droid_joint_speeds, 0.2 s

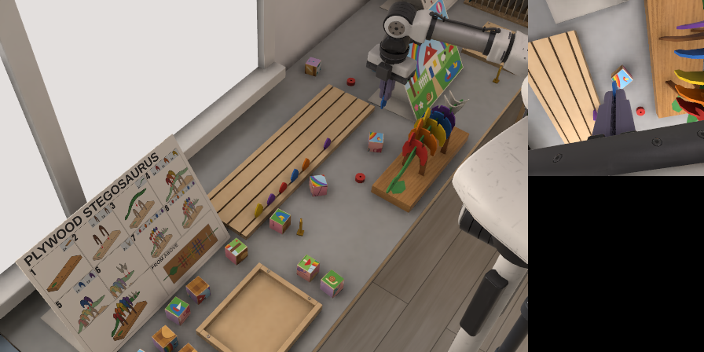R joints 74 107 -81 105 109 -93 108, 686 -152 171, 1 0 -100, -96 -26 -1, 3. Torso joints 529. Base. Camera -103 800 1232, 53 -38 -75, -59 -81 -1

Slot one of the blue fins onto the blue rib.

[0.64, 0.15, 0.40, 0.32, 0.30, -0.19, -0.18, 1.00, -0.003, 0.000, 0.000, 0.00]
